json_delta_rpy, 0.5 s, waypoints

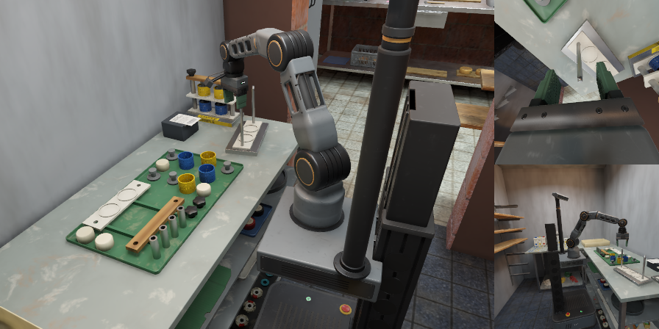R 439 -327 1030, 0 -1 -100, 87 -49 1, 60. Base. Camera -45 834 1575, 30 -78 -55, -94 -34 -2

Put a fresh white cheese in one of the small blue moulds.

{"arm": {"position": {"x": 5.0, "y": 107.0, "z": -53.1}, "rotation": {"roll": 0.0, "pitch": -0.1, "yaw": -36.5}}, "base": {"forward": 0.1, "left": 0.0, "turn_left": 0.0}}
